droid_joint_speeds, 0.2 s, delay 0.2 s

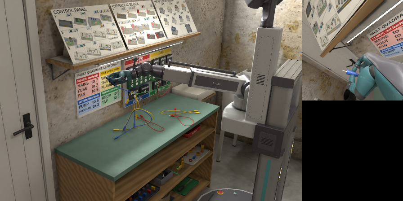R joints -34 99 140 43 -31 47, 662 542 448, -5 98 -18, 99 2 -16, 0, tips 17 36 104, 20 58 105, 7 33 70, -8 29 64, -17 31 57. Torso joints 688. Base. Camera -436 1900 1027, 48 -79 -37, -85 -53 2

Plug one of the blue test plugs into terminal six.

[0.00, 0.00, 0.000, 0.00, 0.00, 0.00, 1.00, 0.000, 0.000, 0.000, 0.000, 0.000, 0.000, 0.000, 0.000, 0.000, 0.000, 0.000, 0.000, 0.000, 0.000, 0.000, 0.000, 0.000, 0.000, 0.00]
